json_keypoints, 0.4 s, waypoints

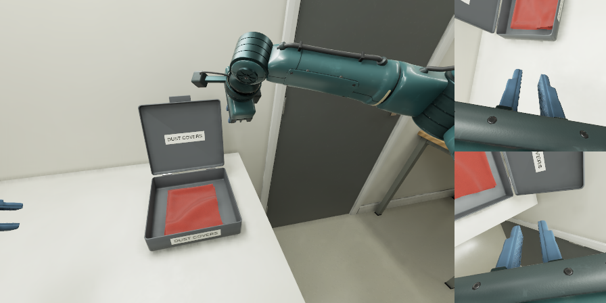R 595 -127 1218, 67 0 -74, 74 0 67, 24. L 419 316 1136, 51 -42 -75, -83 0 -56, 24. Base. Head -11 34. Camera 116 -18 1434, 81 -16 -57, -20 -98 0
{"right": {"points": [514.2, -126.9, 1307.2, 578.7, -126.6, 1203.7, 611.0, -126.5, 1233.1]}, "left": {"points": [357.6, 366.2, 1226.6, 400.4, 316.1, 1124.0, 436.7, 316.2, 1148.4]}, "base": [0.0, 0.0, 0.000], "head": [-0.201, 0.601]}

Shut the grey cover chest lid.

{"right": {"points": [514.3, -126.8, 1315.3, 578.7, -126.6, 1211.7, 611.1, -126.5, 1241.1]}, "left": {"points": [357.6, 366.3, 1234.5, 400.4, 316.1, 1132.0, 436.7, 316.2, 1156.4]}, "base": [0.1, 0.0, 0.000], "head": [-0.203, 0.604]}
